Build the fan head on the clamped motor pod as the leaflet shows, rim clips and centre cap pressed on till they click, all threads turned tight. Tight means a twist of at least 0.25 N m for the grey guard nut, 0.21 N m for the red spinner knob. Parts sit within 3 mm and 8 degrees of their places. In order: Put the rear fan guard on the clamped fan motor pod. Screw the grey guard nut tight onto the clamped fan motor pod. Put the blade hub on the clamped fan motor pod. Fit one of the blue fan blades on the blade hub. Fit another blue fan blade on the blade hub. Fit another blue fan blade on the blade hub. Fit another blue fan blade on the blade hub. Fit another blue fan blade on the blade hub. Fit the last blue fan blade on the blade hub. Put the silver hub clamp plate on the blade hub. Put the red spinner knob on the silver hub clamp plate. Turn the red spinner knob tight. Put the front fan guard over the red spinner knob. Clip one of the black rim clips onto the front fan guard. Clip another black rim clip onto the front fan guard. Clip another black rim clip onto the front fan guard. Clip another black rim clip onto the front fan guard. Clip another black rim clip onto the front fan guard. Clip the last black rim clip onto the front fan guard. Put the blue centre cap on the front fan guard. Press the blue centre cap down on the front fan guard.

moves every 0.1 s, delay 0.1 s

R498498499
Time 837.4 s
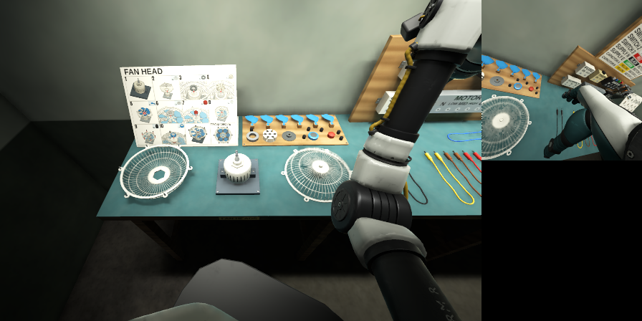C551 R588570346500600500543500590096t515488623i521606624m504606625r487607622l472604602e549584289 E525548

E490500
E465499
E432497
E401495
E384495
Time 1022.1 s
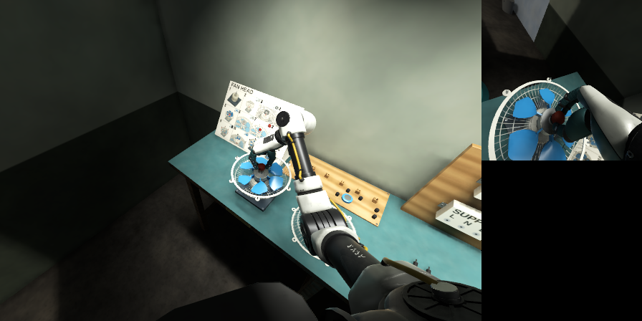C546 R515639377500600499402500518021t515528624i524564626m507565626r490543556l478541551e544615302 E485546

R500501498503500502500
R500501499
R499500499
hold
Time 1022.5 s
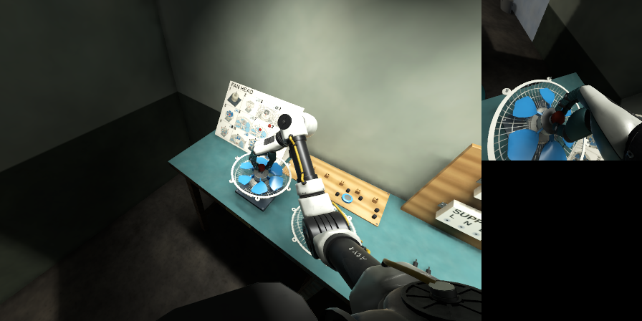C546 R515640377498600502402498518021t515528624i524564626m507565626r490543556l478541551e546616300 E485546

R499499498
R500499498
hold
R500499499
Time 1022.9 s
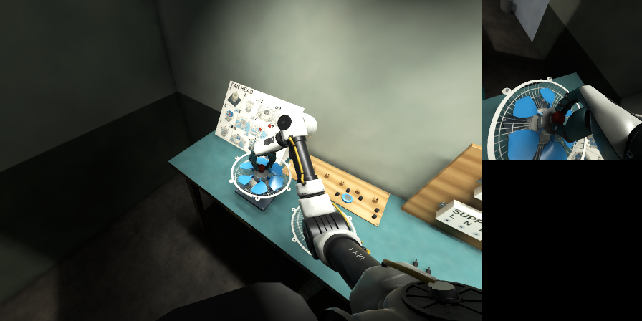C546 R516640377498600502402498518021t515528624i524564626m507565626r490543556l478541551e546617300 E485546

R499499500
hold
R498499499
hold
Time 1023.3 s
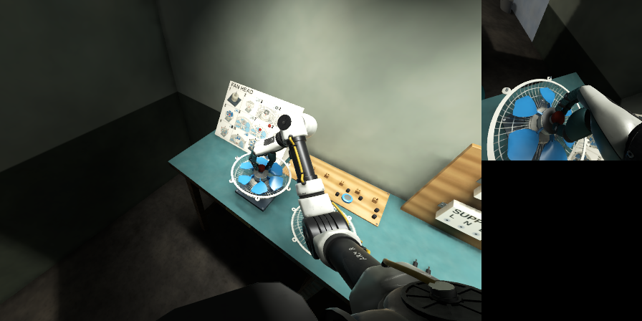C546 R515640377498600502402498518021t515528624i524564626m507564626r490543556l478541551e545617300 E485546

R500500498
R500501498
R500501499
R499500499
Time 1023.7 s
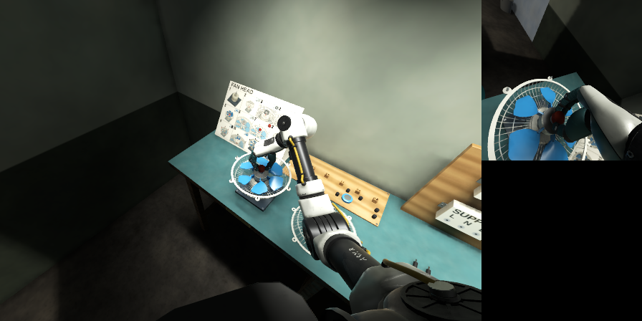C546 R515641377498600502402498518021t515528624i524564626m507564626r490543556l478541551e546617300 E485546

hold
R499498499
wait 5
R499498499499509499500
R498498500498520498500
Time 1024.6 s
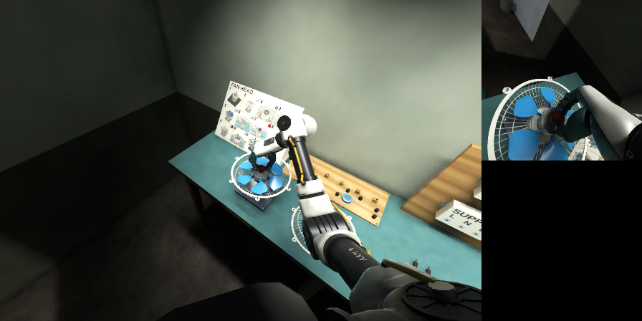C546 R515641377499600501402498522021t515528625i524564626m507564626r490543556l478541551e545617299 E485546

R498498500499531498500i498491497m499493497
R499498500500537499500
R499498500500534500500
R499498500500526500500
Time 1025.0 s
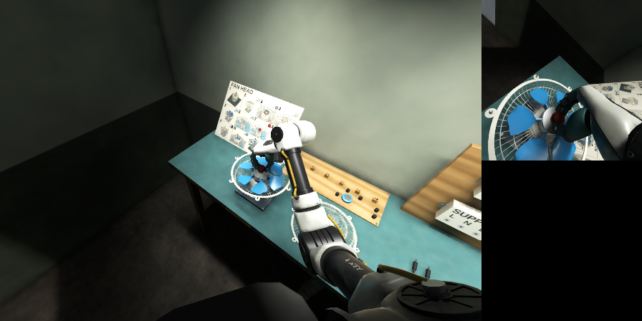C546 R515641377500600500422500563020t516528625i524563626m506564625r490543556l478541551e542623292 E485546

R499498500501514499500
R499498500501505499500
hold
hold
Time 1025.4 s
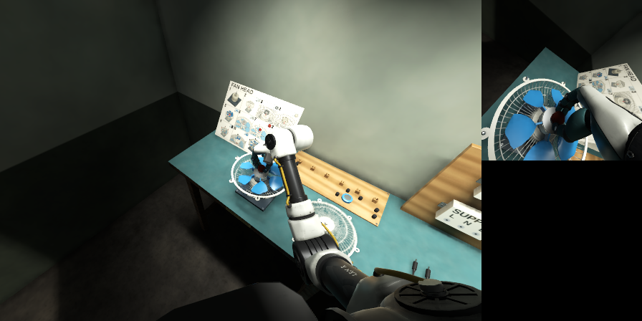C546 R515641377500600500431500572021t516527625i524564626m506564625r490543556l478541551e540625290 E485546

Rt500508498i499496499m500497499
Rt499500500i500499500m500499500
Rt500498500i500502500m500502500
Rt500496500i500504500m500505500
Ri500505500m500505500
hold
Ri500503500r500500503l500499503
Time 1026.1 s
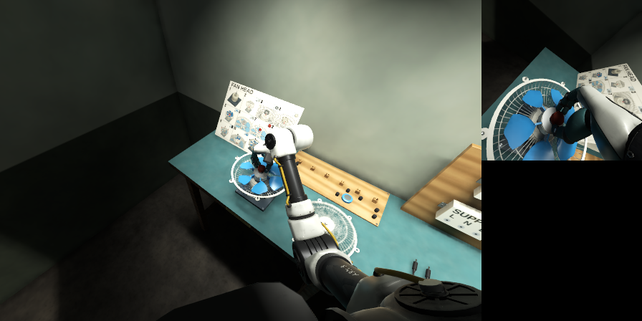C546 R515641378501600500431500572030t515523625i524568626m506568625r490543556l478541551e539624290 E485546

Rt500501500r500499504
R499498493i500500499r500497505l501498506
R498499483r500498505l500499504
R504499486r500500504l500500502
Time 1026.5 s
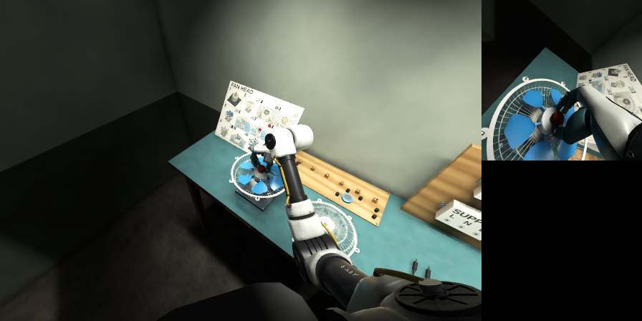C546 R515641376501600500431500572030t515524625i524569625m506569626r490541561l479540555e540626288 E485546

R515499503r500501503l500500502
R520500518m500494498r500500502l501499502
R516500525i499498500m500492498l501499502
R502500520i498493499m500498499r500499501
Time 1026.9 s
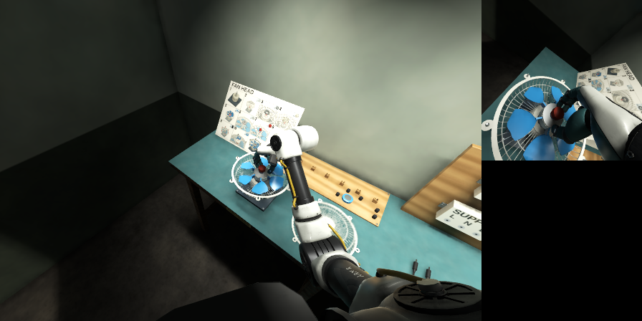C546 R521641379500600500431500572033t515524625i525573626m506570625r490541565l479539558e546623292 E485546

R486498509i499497500l500500501
R474498495i500499500m500501500r500500501
R470498481i500501500
R476498474
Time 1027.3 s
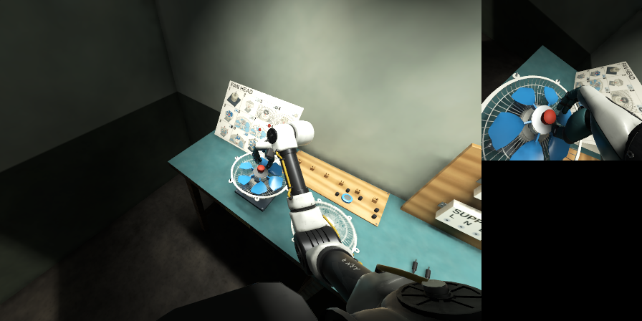C546 R515641381501600500431500572032t511522625i523568625m506569625r490540566l479539559e537623291 E485546

R483499470t508506499
R497498478t507510499
R513499489t502503499
R524499504t499500500
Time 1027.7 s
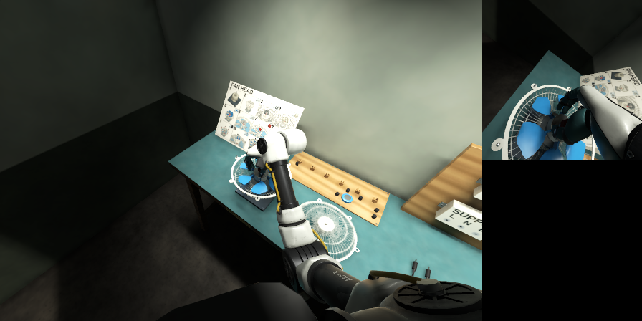C546 R511641372501600501431500572029t516525624i523569625m506569625r490540566l479539559e537627286 E485546

R529500516
R525499524
R516499526m499492499
R501499519i499493499m500498500
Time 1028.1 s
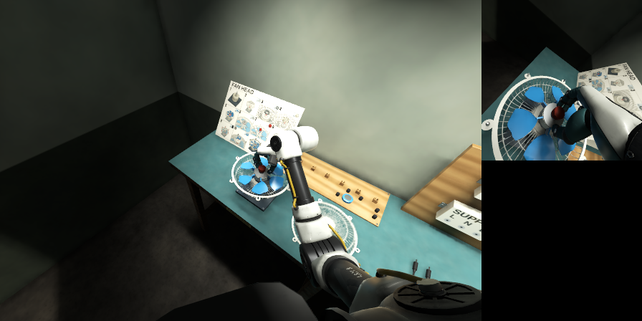C546 R521641379500600500431500572032t515525624i524573626m506570625r490540566l479539559e545623292 E485546

R485498509
R474498495i500499500
R470498482
R476498474
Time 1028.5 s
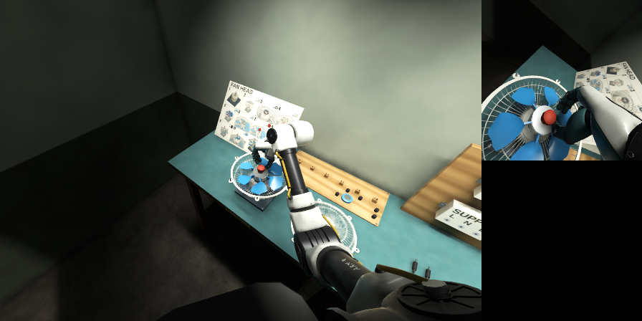C546 R515641381501600500431500572031t510522624i523569625m506569625r490540566l479539559e537623291 E485546

R484499470t509505500
R497499477t509510500
R513499489t503503500
R524499504t500501500
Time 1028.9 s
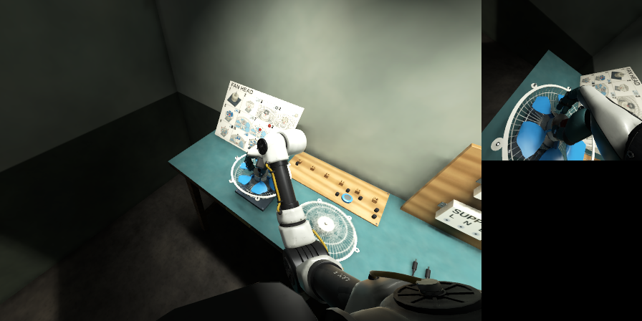C546 R511641372501600501431500572029t516525624i523569625m506569625r490540566l479539559e537627286 E485546

R528499517
R525499524t499499500
R516499526i500499500m499492498
R502499519i499494499m500498499
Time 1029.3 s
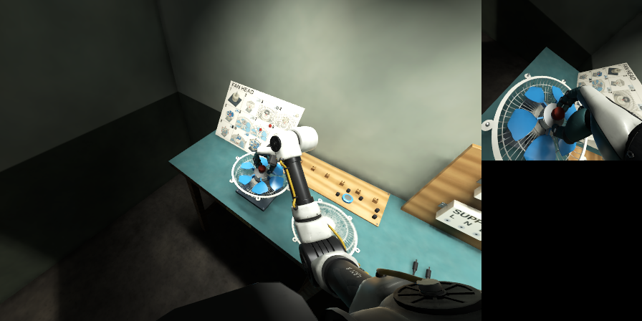C546 R521641379500600500431500572032t516525624i524573626m507570625r490540566l479539559e545623291 E485546

R485498509
R474498495m500501500
R470498481
R476498474i500501500
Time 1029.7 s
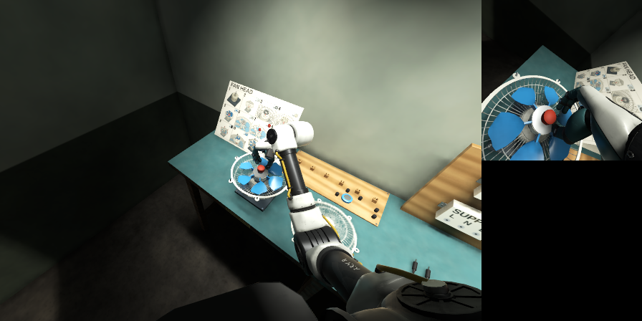C546 R515642381501600500431500572032t511522624i524569625m506569625r490540566l479539559e537623291 E485546

R483499471t508506500
R497499478t507510499
R513499489t502503500
R524499503t499500500
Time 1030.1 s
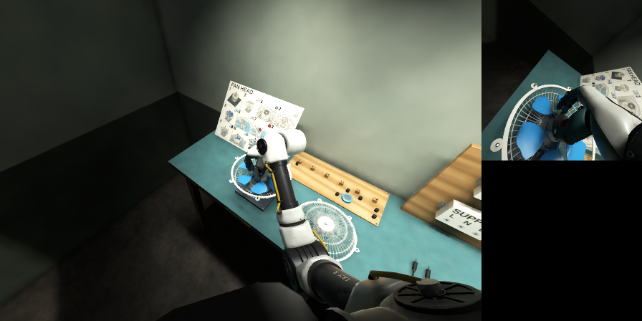C546 R511642372501600501431500572029t516525624i524570625m506569625r490540566l479539559e537627285 E485546

R529499516t499499500
R525499524
R516499526m499492499
R501499520i498493500
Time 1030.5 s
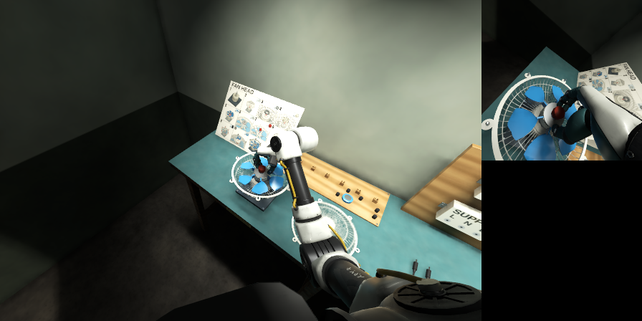C546 R521642379500600500431500572032t515525624i524574626m507570625r490540566l479539559e545623291 E485546

R485498509m500499500
R474498494i500499500m500501500
R470498481
R476498474
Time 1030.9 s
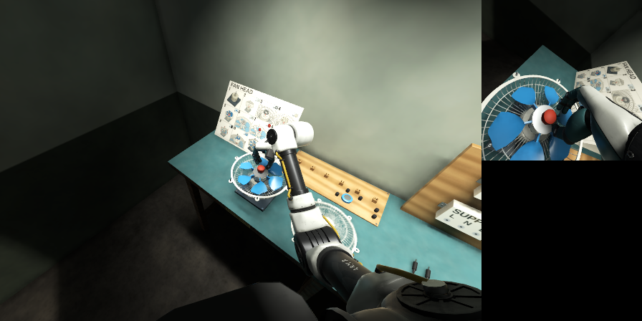C546 R515642381501600500431500572031t511522624i523569625m506569625r490540566l479539559e537624291 E485546

R483499471t508505500
R497499478t508510500
R513499489t502503500
R524499504
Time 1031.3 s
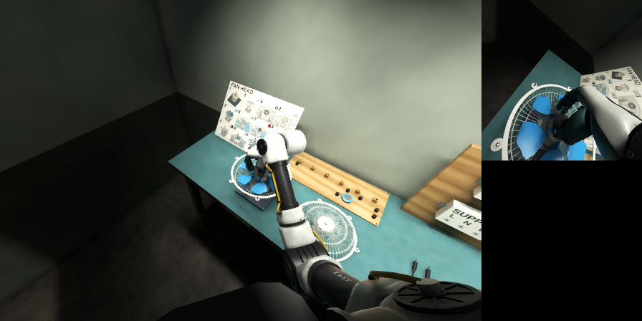C546 R511642372501600501431500572029t516525624i524569625m506570625r490540566l479539559e537627285 E485546

R528499516t499499500
R525499524t499499500m499496499
R516499526m499492498
R502499520i498493499m500497499
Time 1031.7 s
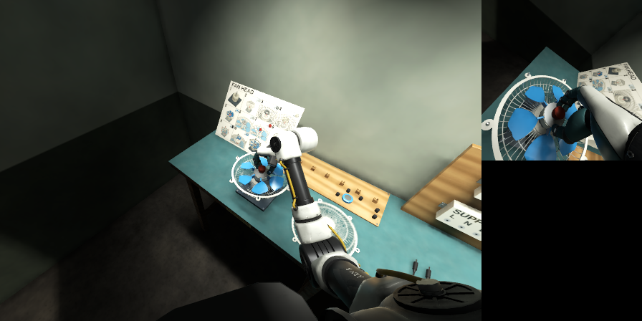C546 R521642379500600500431500572032t516525624i525573626m506570625r490540566l479539559e545623291 E485546

R485498509m500499500
R474498494i500499500m500501500
R470498481i500501500
R476498474
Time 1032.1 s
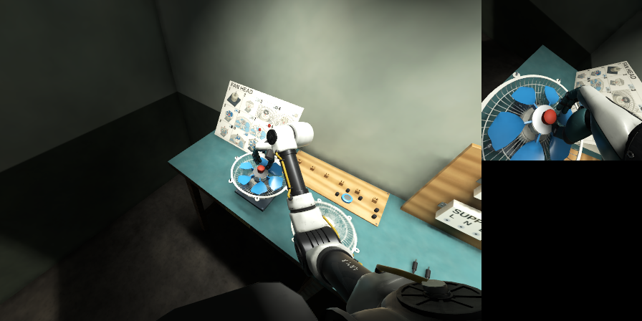C546 R515642381501600500431500572031t511522624i523568625m506569625r490540566l479539559e537624291 E485546

R483499471t508505500
R497499478t508510499
R513499489t502503499
R524499504t499500500
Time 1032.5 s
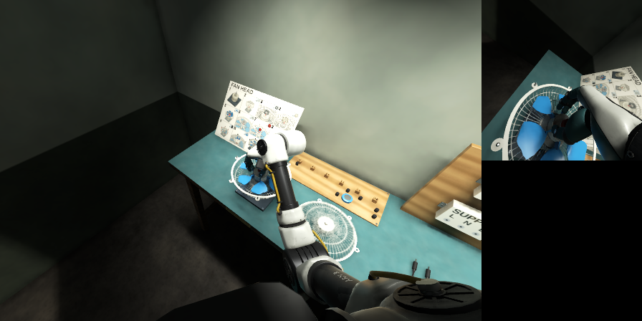C546 R511642372501600501431500572029t516525624i523569625m506569625r490540566l479539559e537627285 E485546

R528499516
R519499519
R499499510i500498500m499492499
R487499501i499493499m500497500
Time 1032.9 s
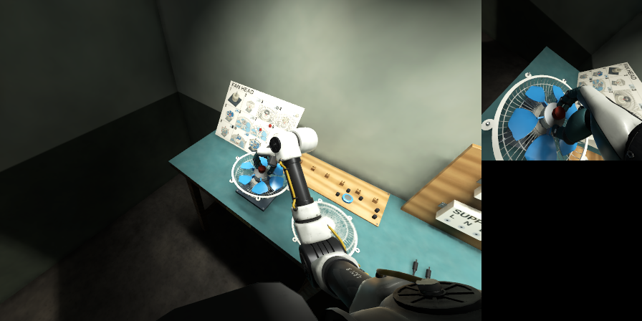C546 R519642377500600500431500572033t515524624i524574626m506570625r490540566l479539559e543625289 E485546

R488498497m500499500
Ri500499500m500501500
hold
Ri500501500
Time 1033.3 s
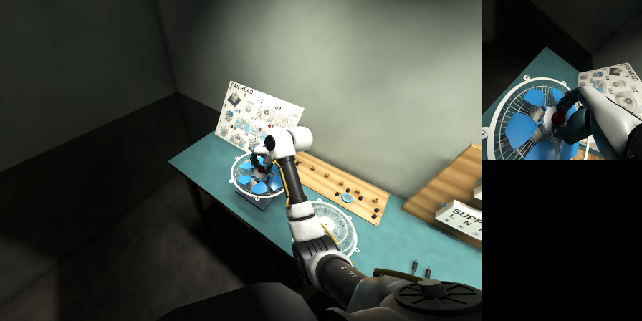C546 R515642377501600500431500572029t515524624i524568625m506569625r490540566l479539559e540625289 E485546

R500499498
R499498489500501500500
R500498483
R509499494
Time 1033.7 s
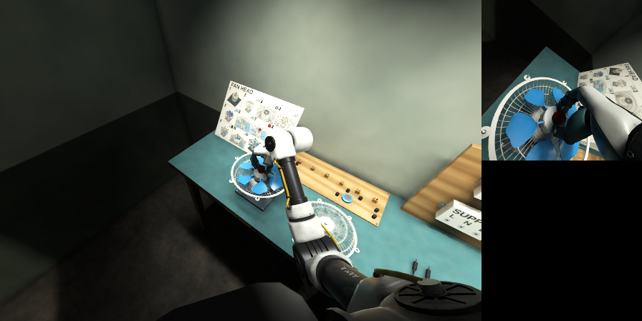C546 R515642375501600500431500573031t515524624i524569625m506571626r490540566l479539559e540626286 E485546

R518500511m500495499
R519500523m500492498
R511500524i499495500m500494499
R494499515i499494500m500499500
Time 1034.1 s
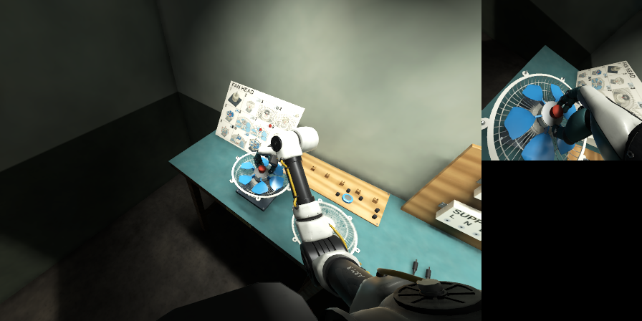C546 R521643380500600500431500573031t515524624i524571625m506569625r490540566l479539559e545623292 E485546

R479498503i500499500m500501500
R471498488
R472498477m500501500
R480499471t505502500
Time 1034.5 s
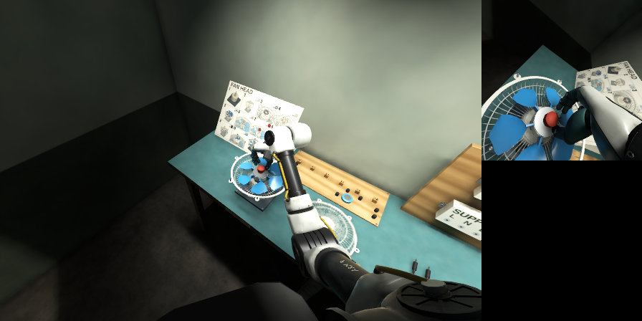C546 R514643380501600500431501573034t507520624i524569625m506569625r490540566l479539559e536624290 E485546

R489498473t510508500
R506498484t505506499
R519499496t501502500
R527500510t499500500
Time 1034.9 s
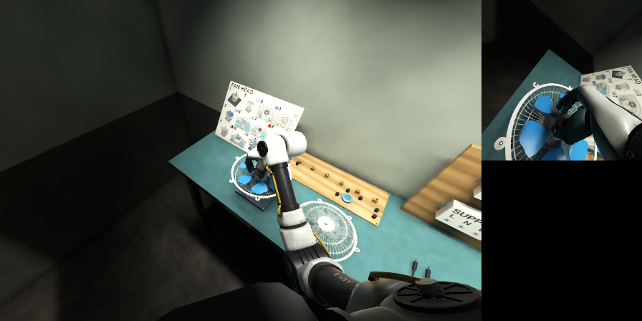C546 R512642372501600501431500573029t516525624i524569625m506569625r490540566l479539559e539627285 E485546

R527500521m500499500
R521499526m499493499
R510499524m499494499
R493499514i499495499m500499500
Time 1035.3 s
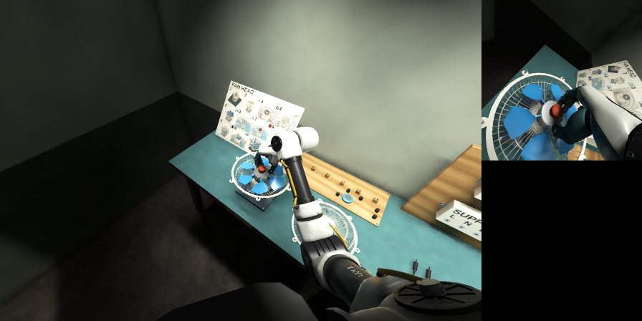C546 R521643380500600500431500573030t515525624i524571626m506569625r490540566l479539559e545623292 E485546

R479498502
R471497488i499500500
R472497477i500501500
R480499471
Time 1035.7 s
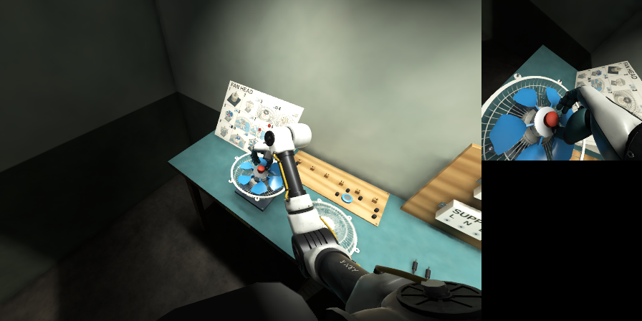C546 R514643380501600500431501573034t507520624i523569625m506569625r490540566l479539559e536624290 E485546

R489499473t510508500
R505499484t505506500
R518499496t501502500
R527499510t499500500
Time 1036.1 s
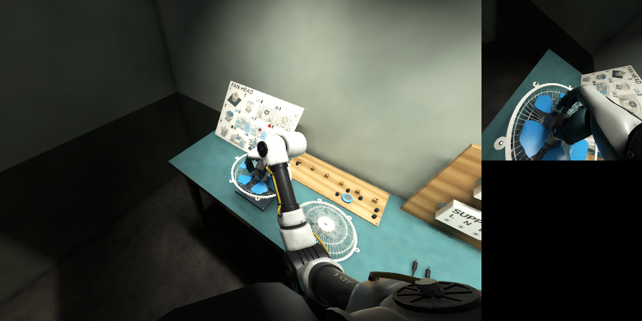C546 R512643372501600501431500573029t516525624i524570625m506569625r490540566l479539559e538627285 E485546

R528499521
R521499526
R510499524i499495500m499495499
R492498514i499495500m500499500
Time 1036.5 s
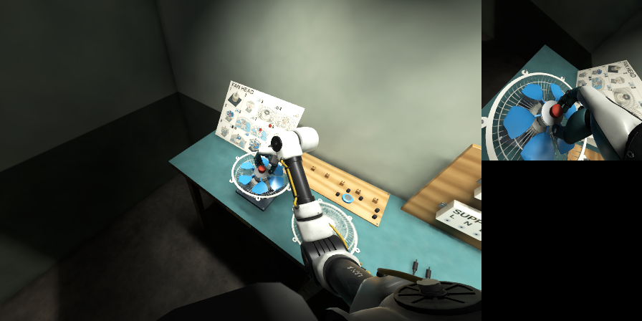C546 R521643380500600500431500573031t515525624i524571625m507570626r490540566l479539559e545623292 E485546

R479497502i500499500
R471498487
R472498477
R480499472t505502500
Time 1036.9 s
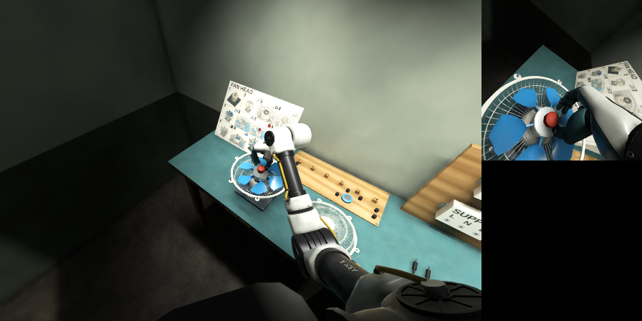C546 R514643380501600500431501573034t507520624i524569625m507569626r490540566l479539559e536624290 E485546

R489499473t511508500
R506499483
R519499495t501502500
R527499510t499500500
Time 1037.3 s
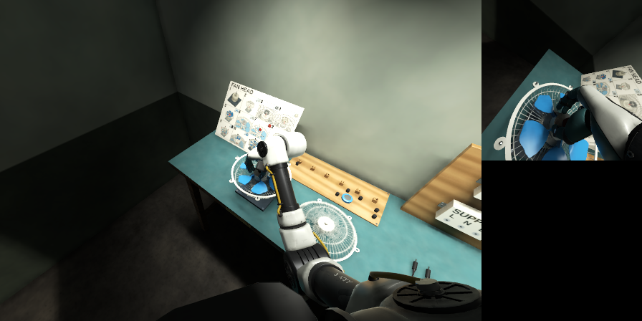C546 R512643372501600501431500573029t516525624i524569625m507569626r490540566l479539559e539627285 E485546

R527499521
R521499526m498493498
R510499524i498495499m499494498
R493499515i498494499m500499499
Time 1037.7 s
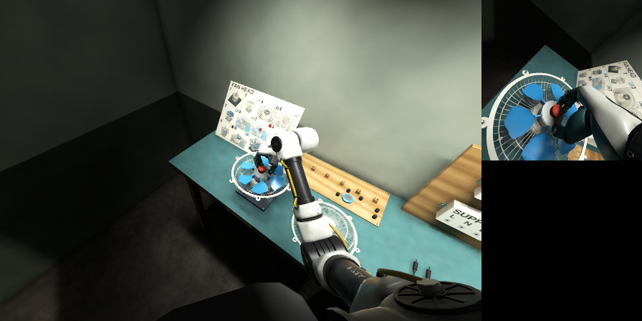C546 R521643380500600500431500573030t515525624i524571626m506569625r490540566l479539559e545623292 E485546

R479498502i500499500m500501500
R471497488
R472497477
R480499472
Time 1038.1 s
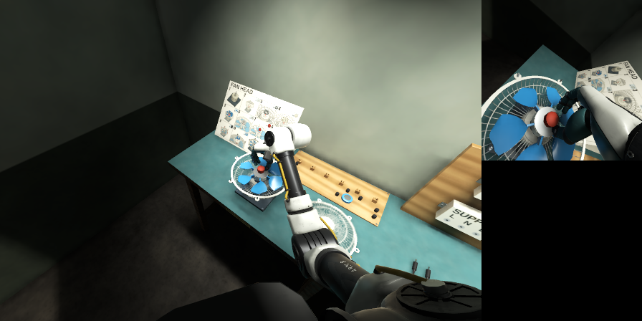C546 R514643380501600500431501573034t507520624i524569625m506569625r490540566l479539559e536624290 E485546

R488498472t511508500
R506498483
R519499496t501502500
R527500511t499500500
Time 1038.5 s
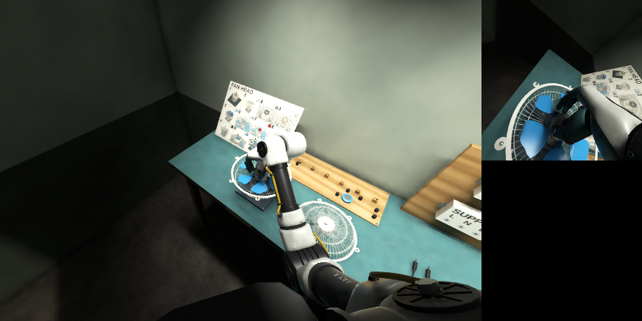C546 R512643372501600501431500573029t517525624i524569625m506569625r490540566l479539559e539627285 E485546

R527499521m500499500
R521499526m499493499
R510499524i498495499m500495499
R493498514i498494499m500499500
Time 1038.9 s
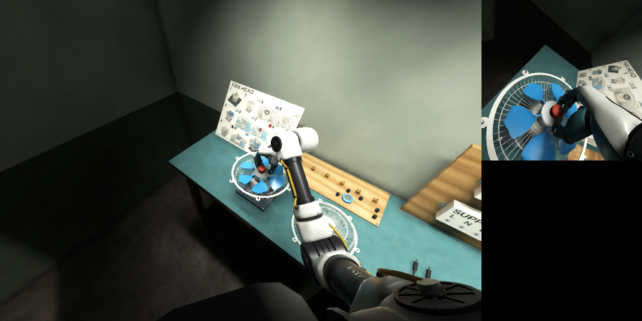C546 R521643380500600500431500573030t516525624i524571626m506569625r490540566l479539559e545623292 E485546

R479497502i499499500
R471497488
R474498479
R489499482
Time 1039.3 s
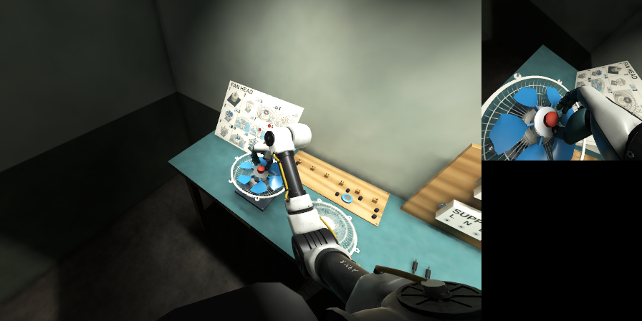C546 R514643380501600500431501573033t507521624i523569625m506569625r490540566l479539559e536624290 E485546

R504499490t512506500
R510498498t509509499
R507498500t505507499
R503499500t501503500
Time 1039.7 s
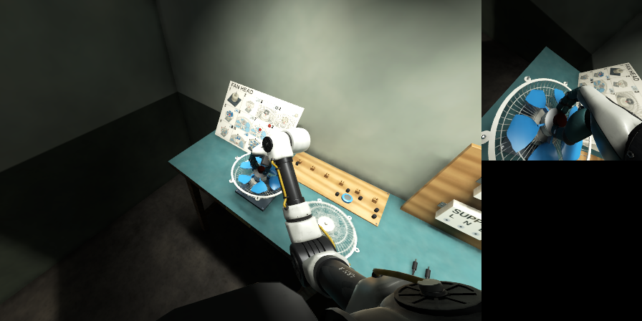C546 R515643378501600500431500573029t517524624i523569625m506569625r490540566l479539559e539625289 E485546

hold
Rt498501500
Rt497501500
hold
Rt497500500
hold
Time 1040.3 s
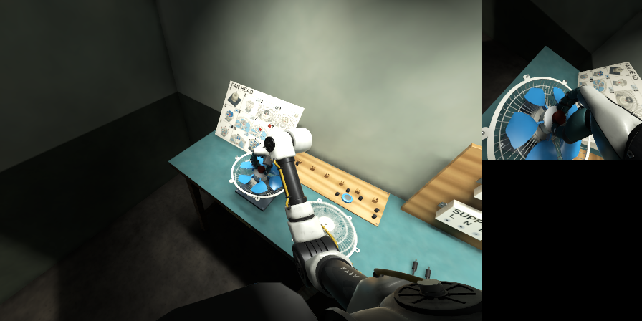C546 R515643377500600500431500573028t515525624i523569625m506569625r490540566l479539559e539625289 E485546

hold
Ri501495500m500495500
hold
Rt501500500i500495500m500495500
R499498499m500495500
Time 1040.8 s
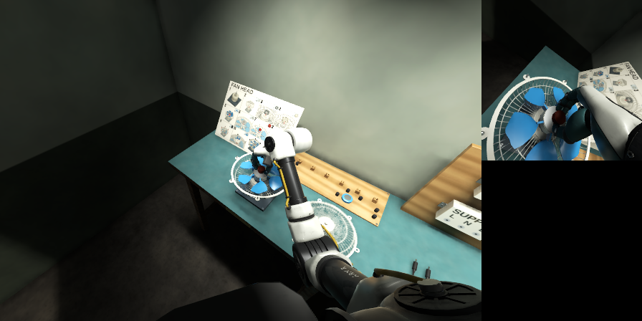C546 R515643377500600500431500573024t515525624i524565626m506564626r490540566l479539559e540625289 E485546

Ri499500500m500495500
Rt501508498i499496498m500497498
Rt502524493i499488496m499491495r500500498l500501498
Rt503530489i498485495m499488493r500500497l501500497
Rt503528490l501501497
Rt503528490i497485495m500487494r500500497l501501497
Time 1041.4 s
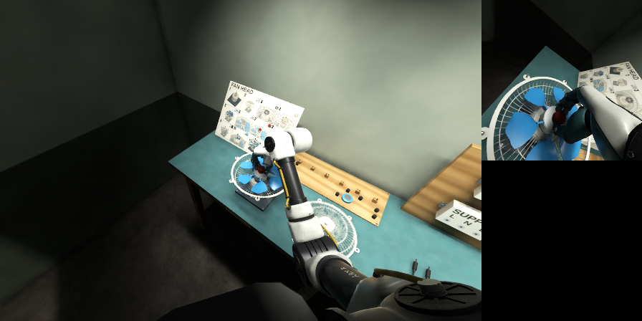C546 R515643377500600500431500573020t515528624i524563625m506562625r490540563l479539557e539625289 E485546

Rt504531488i497483494m500485493r500500497
Rt505535485i497481493m499483492l500500498
Rt505537484m499482492r500500497l500500498
R500498499500501500500t505538483i497480493l500500498
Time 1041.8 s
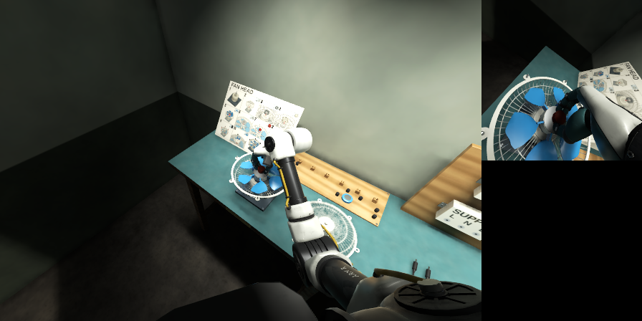C546 R515643377500600500431500573019t514528624i523563625m505562625r490540560l479540554e540625289 E485546

R500498499500504500500r500501497l500501498
R500498499500508500500i497480492m499482491l500501498
R499498499500510500500
R499498499500511500500r499501499l500501499
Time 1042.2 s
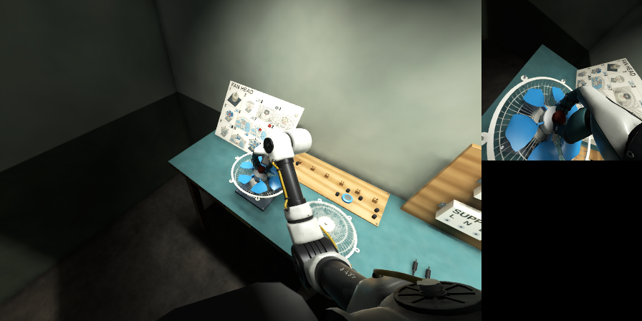C546 R515643377500600500438500578019t513528624i523563625m506562625r491541557l479541552e538626288 E485546

R500498500500511500500
R500498500500511499500
R500498499500512499500t508538483r500501499
R500498499500512500500
